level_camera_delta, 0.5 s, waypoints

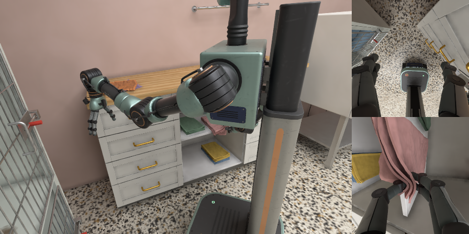R 325 746 1328, -34 37 86, -14 -93 35, 1, tips 0 -11 146, 12 6 147, -12 6 147. L -379 441 863, 0 100 0, 40 0 92, 126, tips 0 75 145, 12 -74 147, -12 -74 147. Camera 1249, -3 44 90, 100 7 0

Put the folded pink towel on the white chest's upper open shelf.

R501505498500500500499t500531480i500476486m500474486 L500500500500500500500
